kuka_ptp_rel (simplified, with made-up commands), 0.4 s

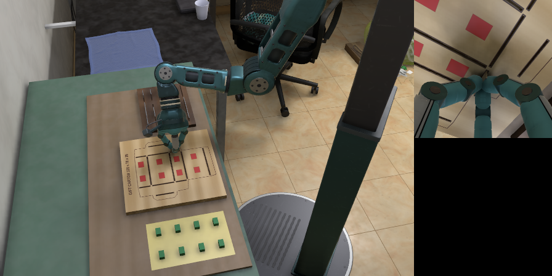R joints -24 14 83 40 -105 83, 382 213 44, 0 0 -100, 63 -78 0, 0, tips 0 -9 152, 6 3 151, -6 3 151. Torso joints 766. Base. Camera -134 980 1016, 33 -62 -71, -89 -46 0

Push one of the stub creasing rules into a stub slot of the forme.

PTP_REL {A1 -0.03, A2 0.28, A3 -1.93, A4 -0.26, A5 1.22, A6 -1.01}
GRIP(15.3)
SET_index({index_x 0.0, index_y -1.0, index_z 0.0})
SET_middle({middle_x 0.0, middle_y -1.0, middle_z 0.0})
